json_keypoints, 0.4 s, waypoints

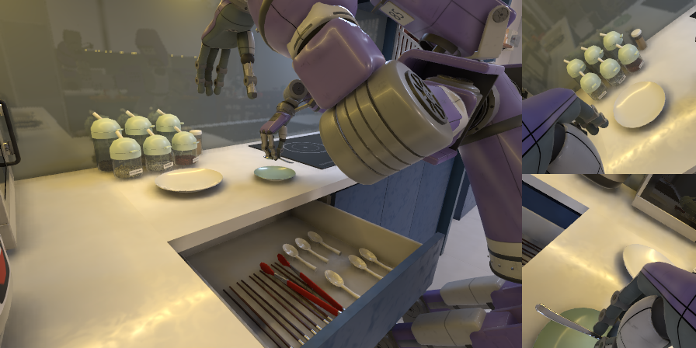R 537 165 272, -10 0 -99, 6 100 -1, 2, tips 15 37 125, 24 54 126, 6 55 126, -10 41 62. L 328 477 489, 0 0 -100, -100 0 0, 96, tips 15 12 123, 21 -106 124, 4 -106 125, -13 -107 122. Camera -107 773 514, 72 -61 -33, -64 -77 2
{"right": {"points": [549.4, 165.5, 391.5, 536.5, 154.4, 272.2, 537.7, 176.4, 272.0], "thumb": [15.2, 37.4, 124.9], "index": [24.4, 54.2, 125.8], "middle": [6.3, 54.7, 125.6], "ring": [-9.9, 40.5, 62.4]}, "left": {"points": [328.2, 476.5, 609.4, 270.3, 476.5, 489.4, 386.3, 476.6, 489.4], "thumb": [15.0, 12.0, 123.1], "index": [21.1, -105.7, 124.2], "middle": [4.0, -106.2, 125.3], "ring": [-12.6, -106.9, 121.5]}}

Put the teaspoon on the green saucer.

{"right": {"points": [548.8, 163.1, 377.9, 536.2, 153.1, 258.5, 537.3, 173.0, 258.4], "thumb": [15.8, 42.4, 123.6], "index": [23.6, 52.0, 124.9], "middle": [6.0, 53.2, 125.1], "ring": [-9.9, 40.5, 62.5]}, "left": {"points": [328.1, 476.7, 609.4, 270.2, 476.6, 489.3, 386.2, 476.7, 489.4]}}
